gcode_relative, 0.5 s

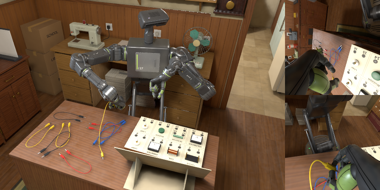R 370 -188 917, -15 -37 -92, -66 73 -19, 1, tips 17 35 106, 19 56 108, 7 45 62, -10 42 56, -22 42 51. L 380 72 1033, 57 -11 -81, 55 79 28, 7, tips 15 -31 123, 15 -62 125, 6 -44 74, -10 -40 66, -21 -39 59. Base. Camera 1494 65 1827, -81 -6 -58, -8 100 1

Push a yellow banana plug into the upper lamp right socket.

T1 G91 G1 X11.8 Y1.5 Z25.8 A-7.6 B2.8 C-38.4 S0.0
T1 M100 (index) 0.1 -0.2 -1.1
T1 M100 (ring) -0.9 0.9 0.1
T2 G91 G1 X-0.8 Y-135.8 Z19.1 A-2.2 B-11.0 C-33.3 S11.8
